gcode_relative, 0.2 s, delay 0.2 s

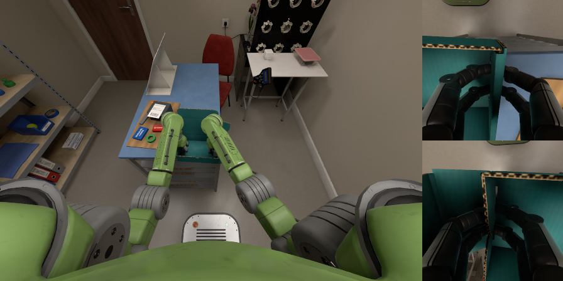R 484 -39 860, 2 -14 -99, 0 99 -14, 0, tips 18 -3 145, 18 9 145, -18 4 144, -18 -8 146. L 487 178 867, 1 6 -100, 4 100 6, 2, tips 19 11 144, 18 -7 142, -18 -8 142, -18 10 144. Base. Head 0 57. Camera 99 0 1572, 54 0 -84, 0 -100 0

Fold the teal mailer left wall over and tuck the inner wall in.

T2 G91 G1 X0.4 Y0.0 Z-0.2 A0.0 B0.0 C0.0 S10.8
T2 M100 (thumb) 0.0 7.5 2.1
T2 M100 (index) 0.0 -9.4 3.9
T2 M100 (middle) 0.0 -8.5 4.1
T2 M100 (ring) 0.0 5.4 2.4
